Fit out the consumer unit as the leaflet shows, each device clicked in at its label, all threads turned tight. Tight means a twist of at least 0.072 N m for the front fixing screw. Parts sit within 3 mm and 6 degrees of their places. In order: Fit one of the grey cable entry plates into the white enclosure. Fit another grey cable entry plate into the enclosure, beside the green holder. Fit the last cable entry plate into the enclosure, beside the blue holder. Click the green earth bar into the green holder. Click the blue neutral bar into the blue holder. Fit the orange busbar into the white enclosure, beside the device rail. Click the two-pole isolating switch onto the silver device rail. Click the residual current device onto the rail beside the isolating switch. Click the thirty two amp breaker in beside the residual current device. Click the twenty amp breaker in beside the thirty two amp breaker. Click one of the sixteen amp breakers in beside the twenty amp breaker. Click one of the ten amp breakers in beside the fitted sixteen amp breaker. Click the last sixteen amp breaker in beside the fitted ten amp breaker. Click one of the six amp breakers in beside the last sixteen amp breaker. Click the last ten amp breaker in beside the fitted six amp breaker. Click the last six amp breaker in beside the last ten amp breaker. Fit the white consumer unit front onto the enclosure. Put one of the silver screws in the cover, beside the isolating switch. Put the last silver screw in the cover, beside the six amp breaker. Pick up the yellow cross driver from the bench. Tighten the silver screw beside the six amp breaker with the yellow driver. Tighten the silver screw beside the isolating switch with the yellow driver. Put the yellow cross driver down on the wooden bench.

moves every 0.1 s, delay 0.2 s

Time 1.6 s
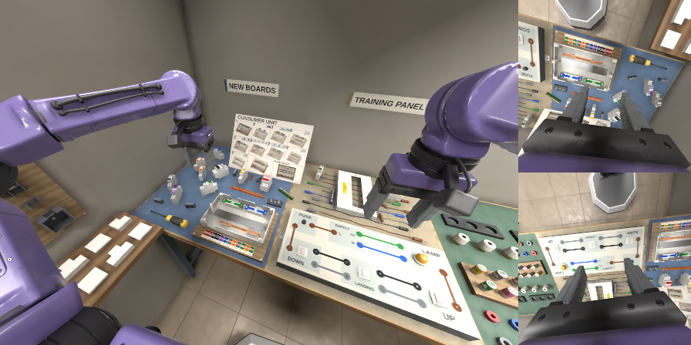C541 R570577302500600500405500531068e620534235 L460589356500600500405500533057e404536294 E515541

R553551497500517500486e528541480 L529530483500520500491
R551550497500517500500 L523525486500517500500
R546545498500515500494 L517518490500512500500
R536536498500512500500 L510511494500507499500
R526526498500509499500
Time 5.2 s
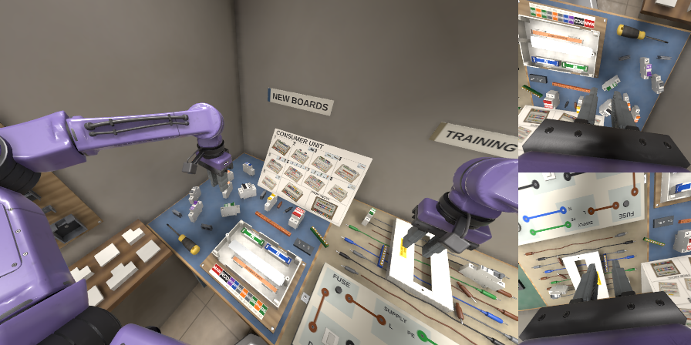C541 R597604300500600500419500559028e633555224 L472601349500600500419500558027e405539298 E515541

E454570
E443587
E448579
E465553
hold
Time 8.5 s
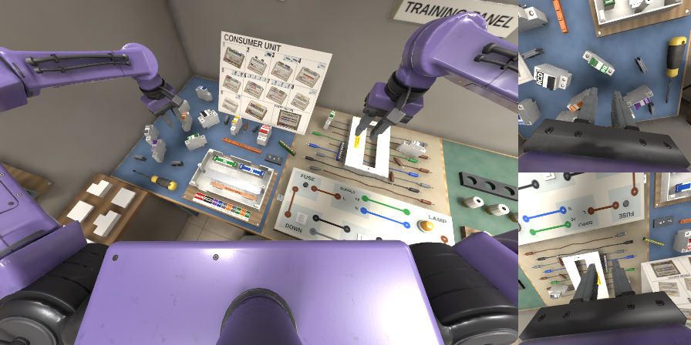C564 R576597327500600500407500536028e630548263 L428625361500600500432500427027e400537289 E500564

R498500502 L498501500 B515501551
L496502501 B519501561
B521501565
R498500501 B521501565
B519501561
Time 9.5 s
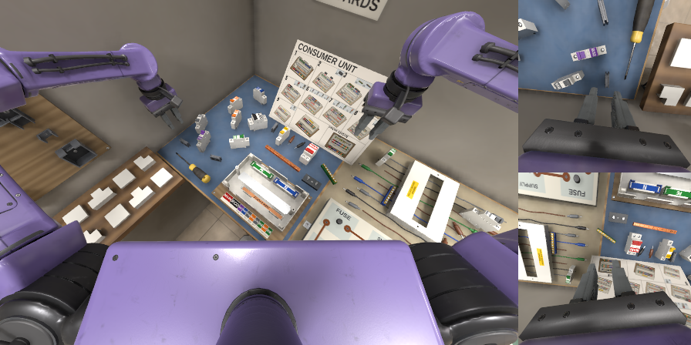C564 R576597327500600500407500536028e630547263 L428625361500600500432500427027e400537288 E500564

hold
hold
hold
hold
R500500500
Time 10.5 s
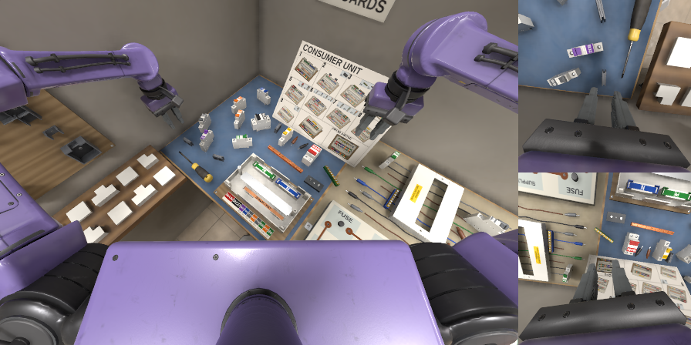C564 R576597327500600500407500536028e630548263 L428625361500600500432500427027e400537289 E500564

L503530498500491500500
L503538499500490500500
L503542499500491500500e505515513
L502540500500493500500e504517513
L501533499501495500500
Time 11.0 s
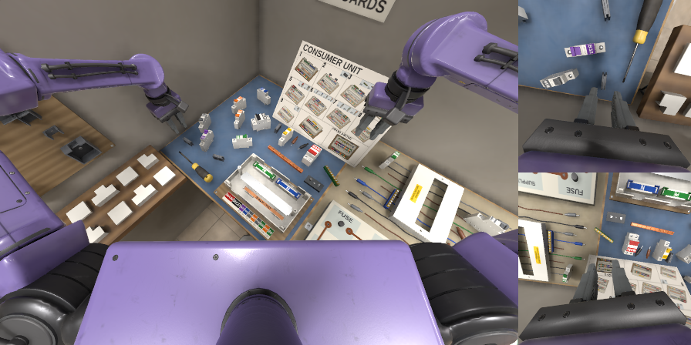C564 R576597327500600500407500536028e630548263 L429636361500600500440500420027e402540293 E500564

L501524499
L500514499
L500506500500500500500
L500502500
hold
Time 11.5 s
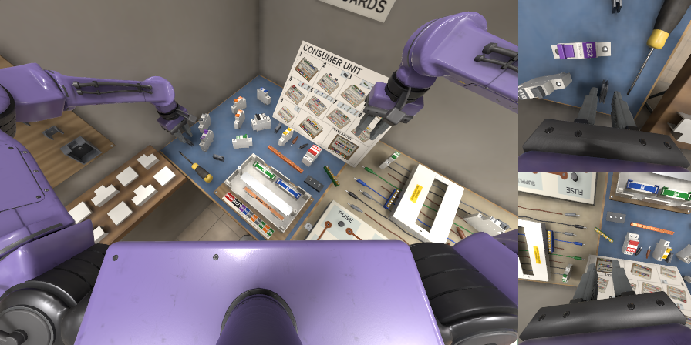C564 R576597327500600500407500536028e630548263 L429646361500600500444500417027e403544296 E500564

hold
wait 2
L500506501500502500500
L500513501500503500500
L500517501500503500500
L500516501
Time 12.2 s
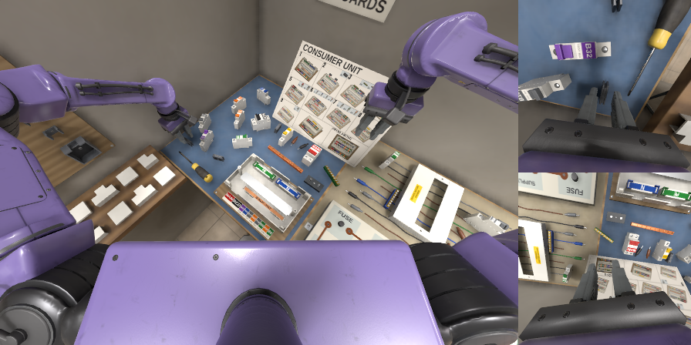C564 R576597327500600500407500536028e630548263 L429647361500600500442500418027e403545296 E500564

L500510501
L500505500
hold
hold
L500500500500500500472
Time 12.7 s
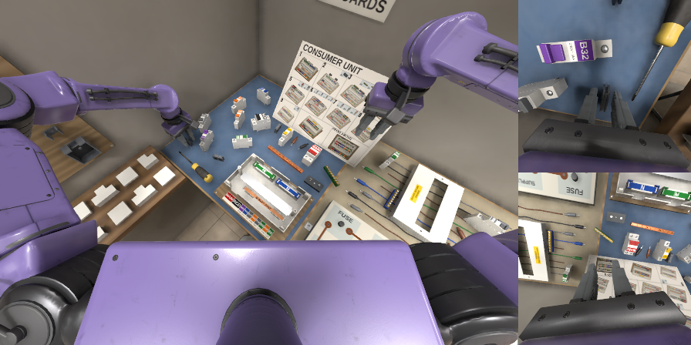C564 R576597327500600500407500536028e630548263 L429652361500600500441500419027e404548298 E500564

hold
hold
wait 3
L500488499
L500474499e495488491
L500455499e493479485
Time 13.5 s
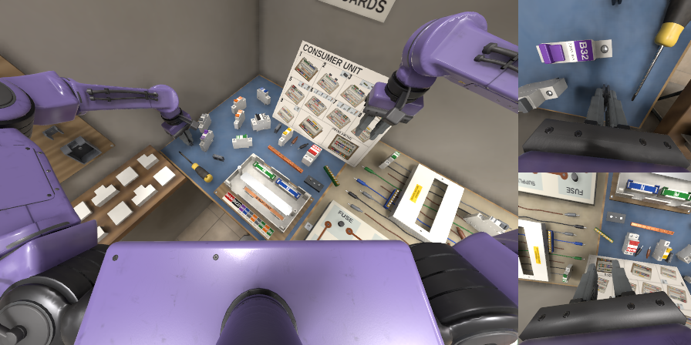C564 R576597327500600500407500536028e630548263 L429651361500600500441500419011e404547298 E500564

L503442497e493474481
L512437487500501500500e495467476
L524441474e497465474
L537458459500502500500e501466475
L547476449499502500500e505470478
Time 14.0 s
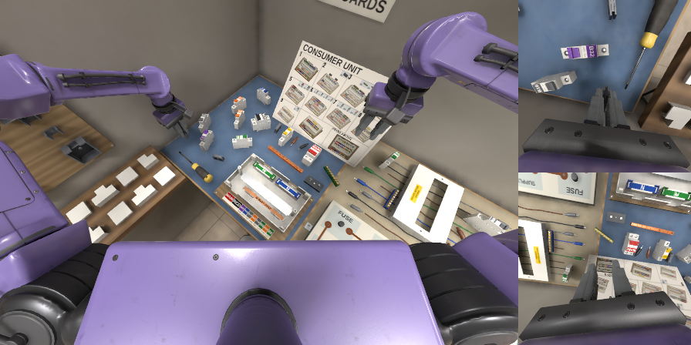C564 R576597327500600500407500536028e630548263 L431632359500600501441501420011e401536289 E500564

L553491443499502500500e510474484
L555498440499502500500e514476488
L555500440499502500500e517477491
L555501439499502500500e522477493
L555501439499502500500e526478495
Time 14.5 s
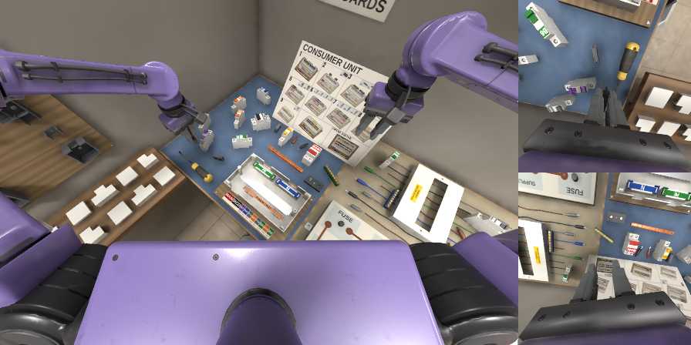C564 R576597327500600500407500536028e630548263 L453624336499600501438500421011e405525282 E500564

L556501439499502499500e531479496
L554505441499503499500e536481500
L551511445e540484504
L541524454e543492512
L531534466e544500517
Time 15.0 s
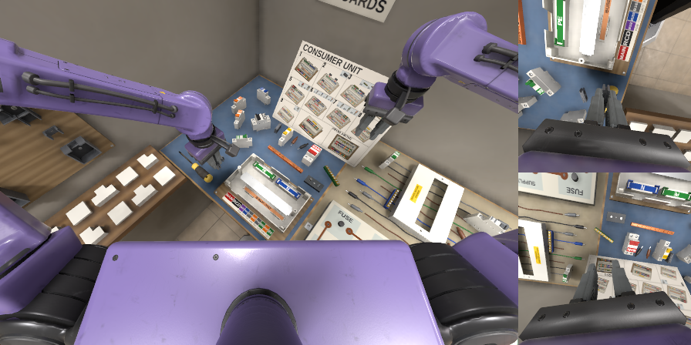C564 R576597327500600500407500536028e630548263 L475625312499600501436500424011e418516281 E500564

L518537480500501499500e536505519
L509531490
L503520496
hold
hold
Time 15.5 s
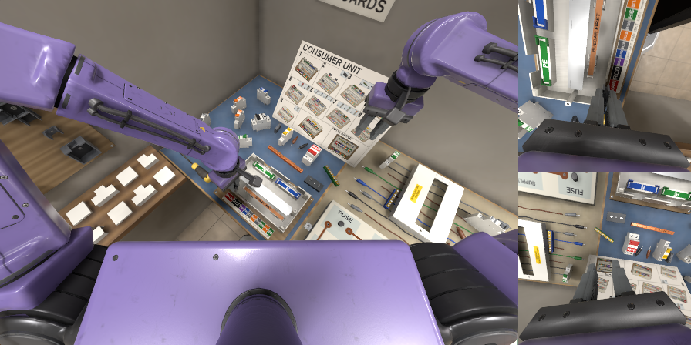C564 R576597327500600500407500536028e630548263 L483637303500600500435500424011e432517287 E500564

hold
hold
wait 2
L500499500503500504500
L500499500507500509500
L501498499511500514500
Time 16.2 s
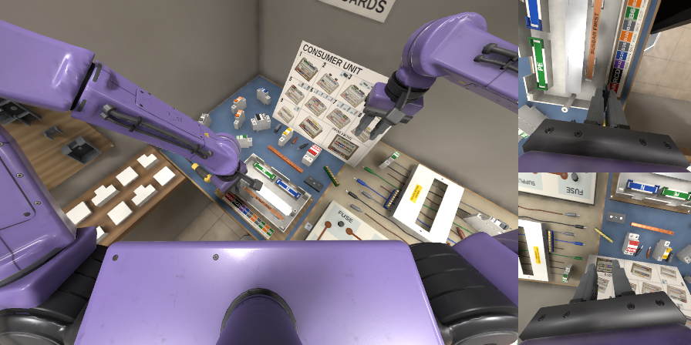C564 R576597327500600500407500536028e630548263 L483638303500600501435500424011e434517287 E500564

L501498499513500516500
L501499499512500514500
L500501500509500511500
hold
L499501500
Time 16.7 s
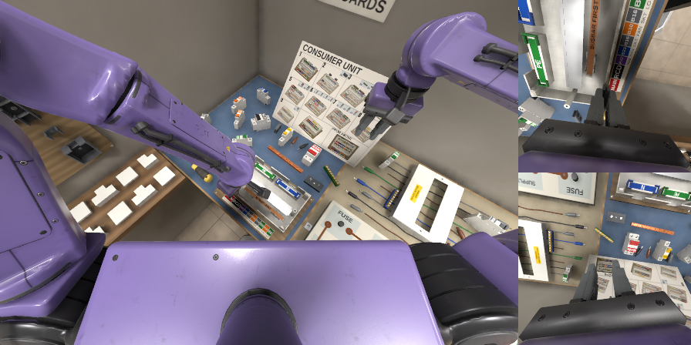C564 R576598327500600500407500536028e629548263 L483637303480597517435500424011e454511279 E500564

L499500500
hold
hold
hold
hold
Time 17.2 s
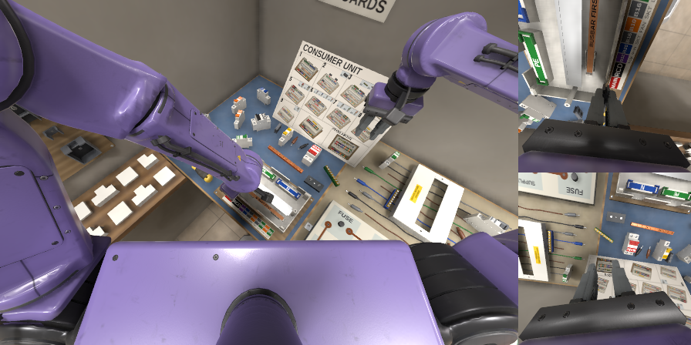C564 R576597327500600500407500536028e630548263 L483638303478596518435499424011e457511278 E500564

hold
L500501500
L500503499501500500500e503502501
L501505499
L500507499
L500507500
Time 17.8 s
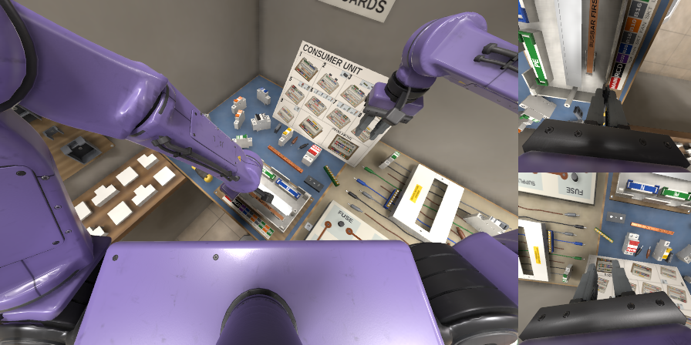C564 R576597327500600500407500536028e630548263 L483638303478596519435500424011e458512278 E500564

L500507500
L500507500
L500507500
L500507500
L500507500
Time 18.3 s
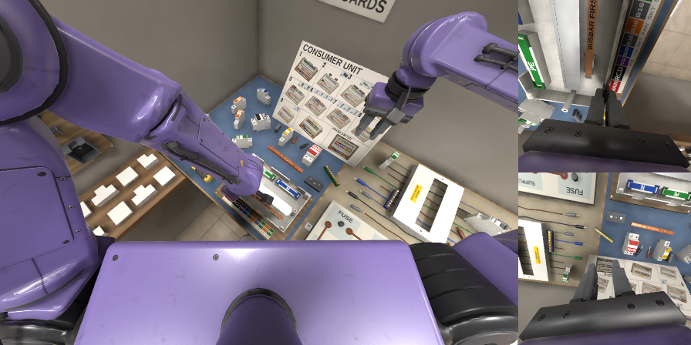C564 R576597327500600500407500536028e630548263 L483641302478596519435500424011e461513279 E500564

L500500500
hold
hold
hold
hold
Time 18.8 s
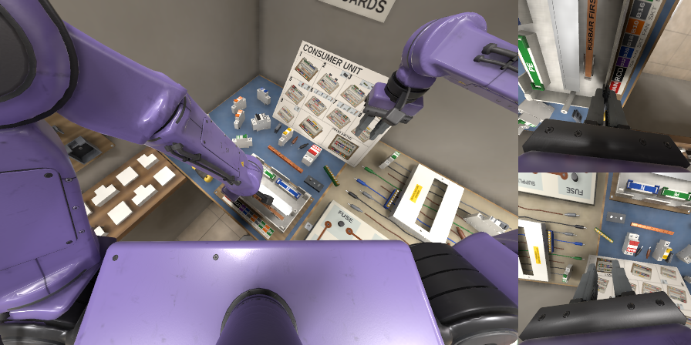C564 R576597327500600500407500536028e630548263 L483642302478596519435500424011e461513279 E500564

hold
L500494500
L500488500
L500488500
hold
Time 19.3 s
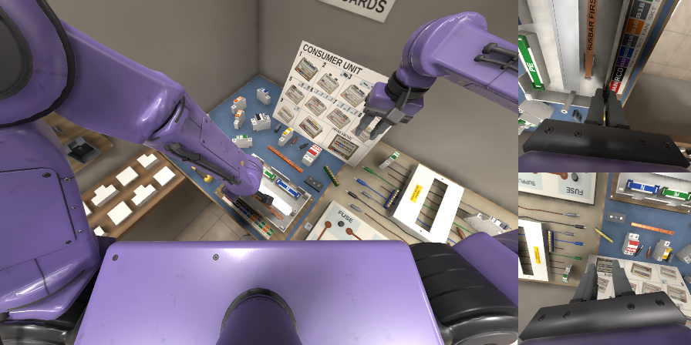C564 R576597327500600500407500536028e630548263 L483640302478596519435500424011e460512278 E500564

hold
hold
hold
hold
hold
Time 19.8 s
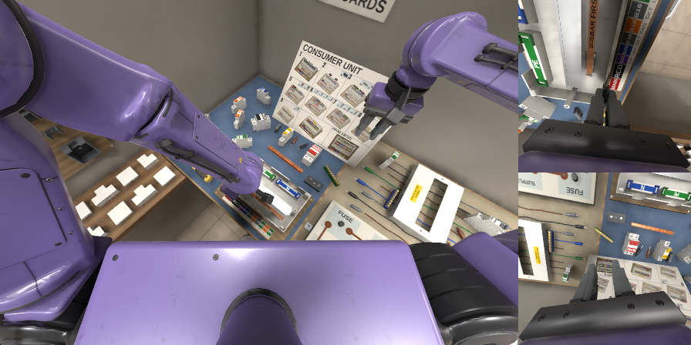C564 R576597327500600500407500536028e630548263 L483639302478596519435500424011e459512278 E500564

hold
L500502500
L500505500500499500500
L500507500
L500507500
L500507500
L500507500
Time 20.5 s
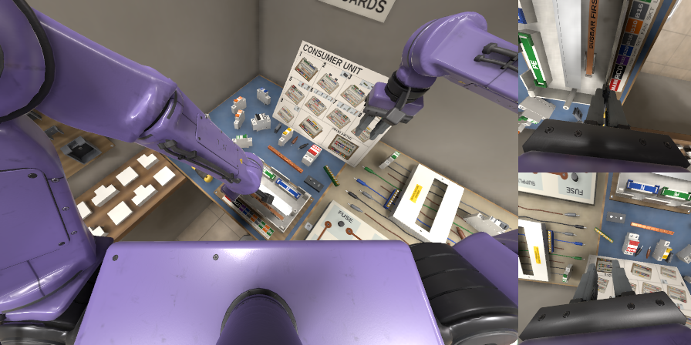C564 R576597327500600500407500536028e630548263 L483640302478596519435500424011e461512278 E500564

L499508500
L499508500
L500500500
hold
hold
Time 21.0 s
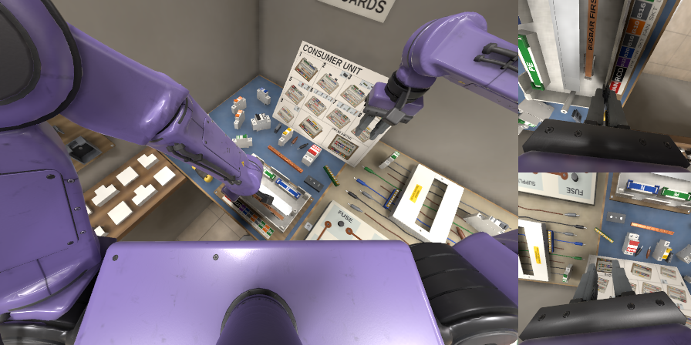C564 R576597327500600500407500536028e630548263 L483642303478596519435500424011e462513279 E500564

hold
hold
hold
L500494500
L500489500
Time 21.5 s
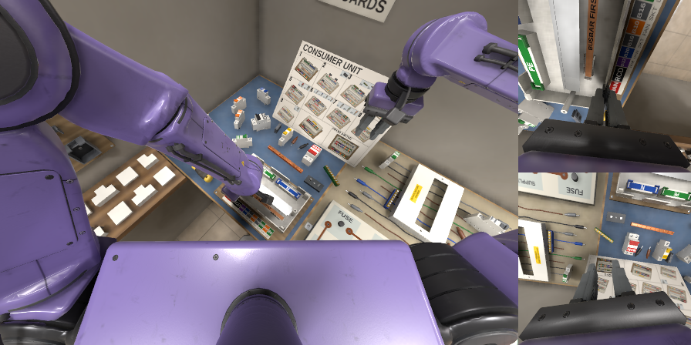C564 R576597327500600500407500536028e630548263 L483642303478596519435500424011e462513278 E500564

L500488500
hold
hold
hold
hold
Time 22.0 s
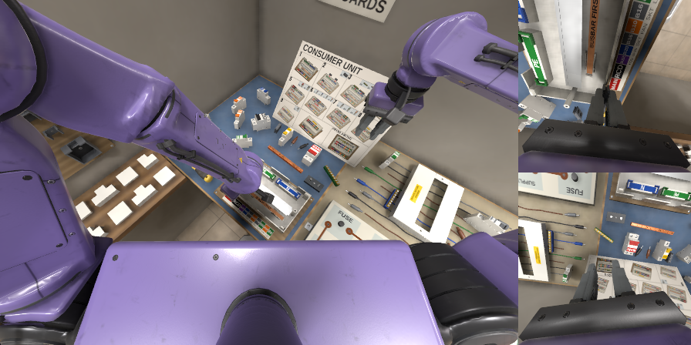C564 R576597327500600500407500536028e630548263 L483638303478596519435500424011e459511277 E500564

hold
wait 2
L500502499500501500500
L500505499
L500507499
L500508500
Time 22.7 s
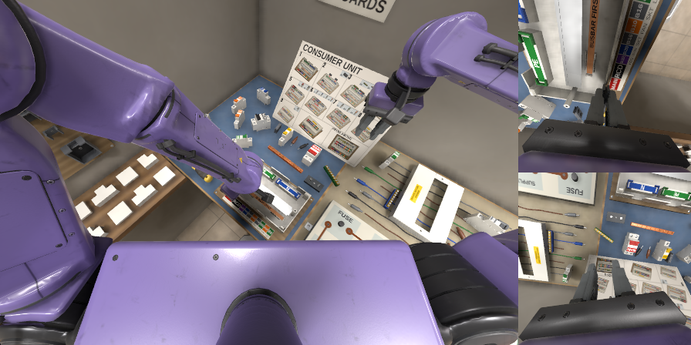C564 R576597327500600500407500536028e630548263 L483639302478596519435500424011e460512277 E500564

L500507500
L499507500
L499507500
L500508500
L500500500
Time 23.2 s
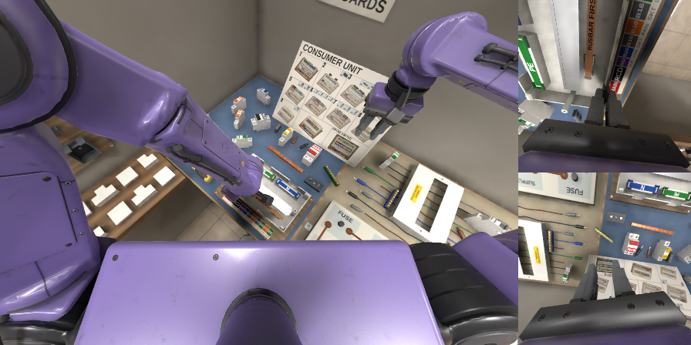C564 R576597327500600500407500536028e630548263 L483642302478596519435500424011e463513278 E500564

hold
hold
hold
hold
hold
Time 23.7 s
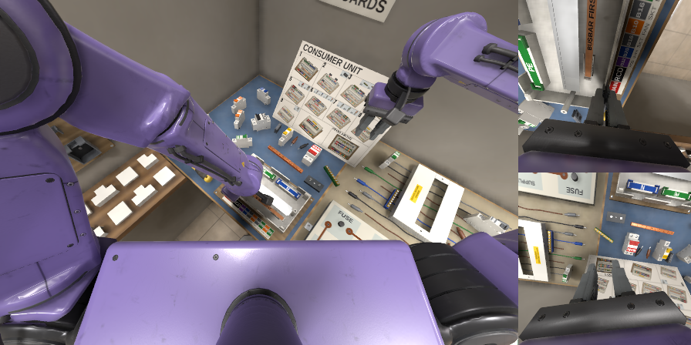C564 R576597327500600500407500536028e630548263 L483642302478596519435500424011e463513277 E500564

L500494500
L500489500
L500488500
hold
hold
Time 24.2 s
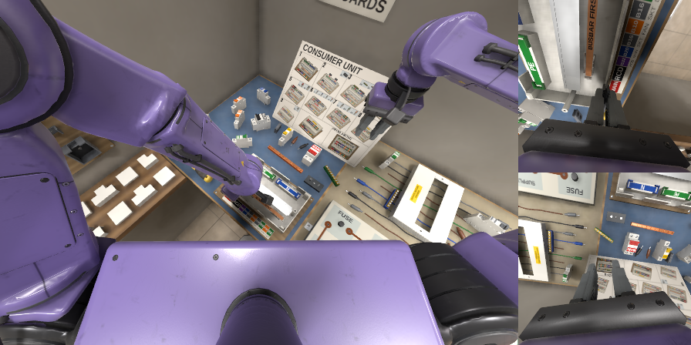C564 R576597327500600500407500536028e630548263 L483640302478596519435500424011e460511276 E500564

hold
hold
hold
hold
hold
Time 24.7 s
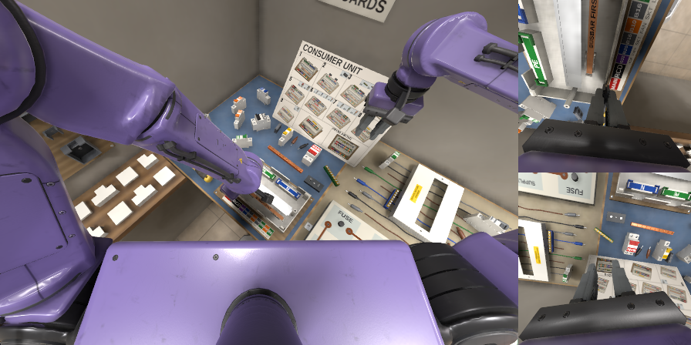C564 R576597327500600500407500536028e630548263 L483639302478596519435500424011e460511276 E500564

Le491502508
Le484505514
L500501500
L499503501
L499505501
L500507500
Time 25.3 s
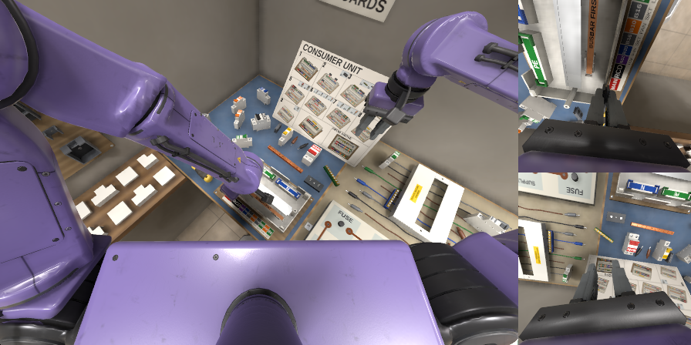C564 R576597327500600500407500536028e630548263 L483639302478596519435500424011e456512280 E500564

L500507500
L500508500
L500507500
L500508500499500499500
L500500500500500500500
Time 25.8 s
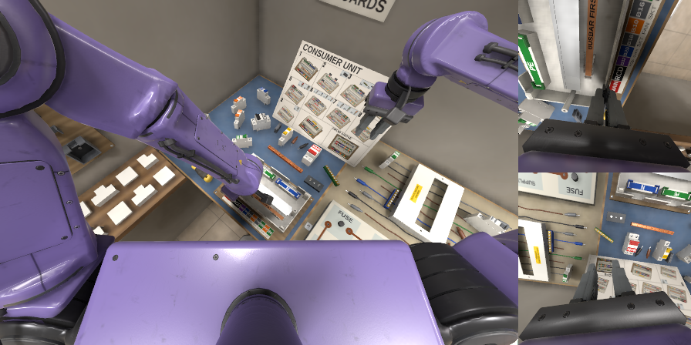C564 R576597327500600500407500536028e630548263 L483641303478596519435500424011e459514281 E500564

L500500500499500499500
hold
hold
hold
hold
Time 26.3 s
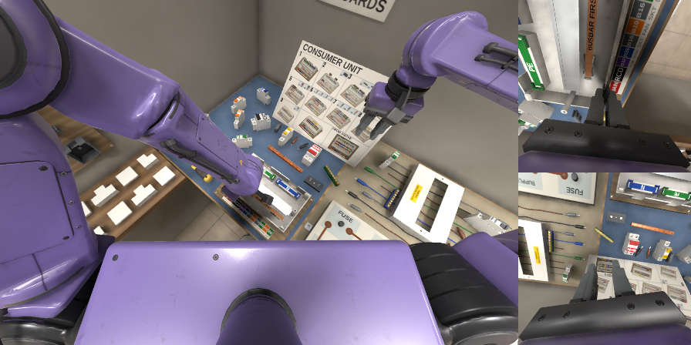C564 R576597327500600500407500536028e630548263 L483641302478596518435500424011e459514281 E500564

L499494500
L499489500
L500489500
hold
hold
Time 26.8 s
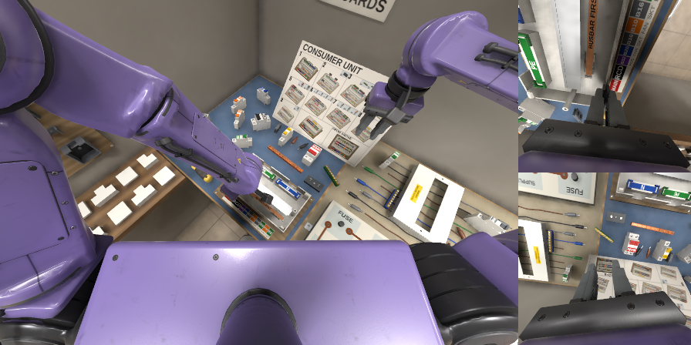C564 R576597327500600500407500536028e630548263 L483639302479596518435500424011e457512280 E500564

L500499500
hold
hold
hold
hold
L501502500
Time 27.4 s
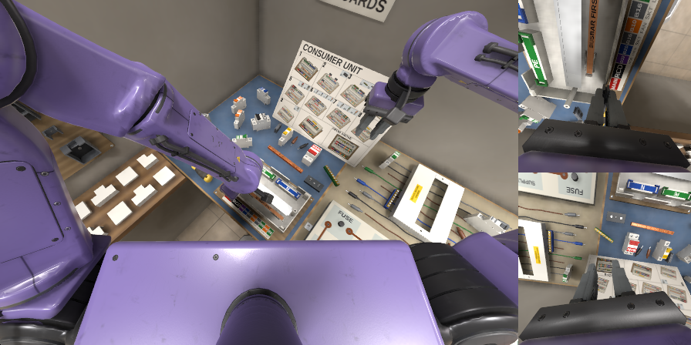C564 R576597327500600500407500536028e630548263 L483638302479596518435500424011e456512279 E500564

L501505499
L501507499
L500507499
L500507500
L500507500
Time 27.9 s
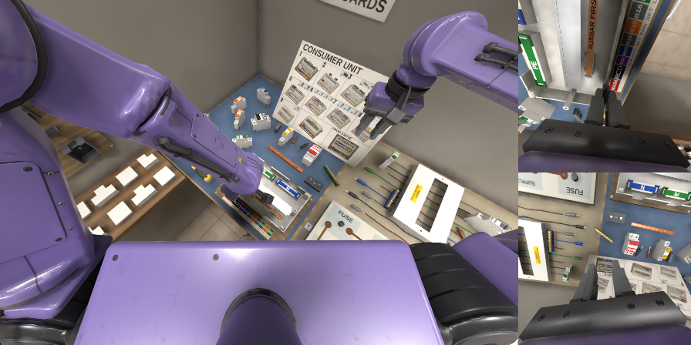C564 R576597327500600500407500536028e630548263 L483640302478596518435500424011e458513280 E500564

L500507500
L501508500e505505504
L500500500
hold
hold
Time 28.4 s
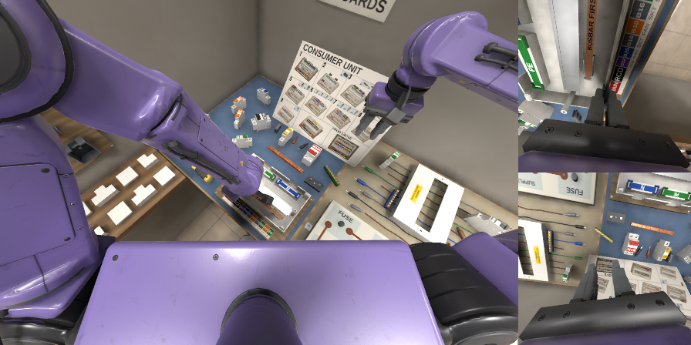C564 R576597327500600500407500536028e630548263 L483642303478596519435500424011e460514281 E500564

hold
hold
hold
L501494499
L501488499
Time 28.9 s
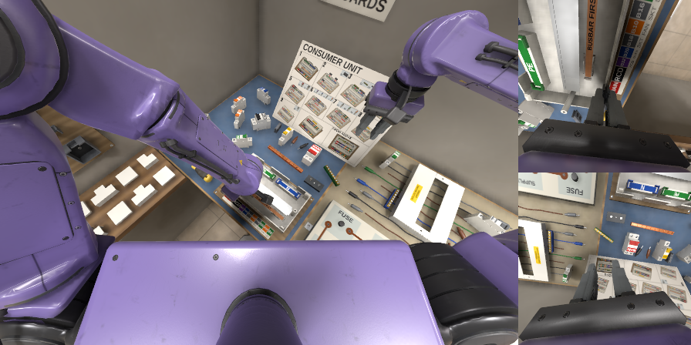C564 R576597327500600500407500536028e630548263 L483641303479596519435500424011e459513281 E500564

L501488499
hold
L499497500
hold
hold
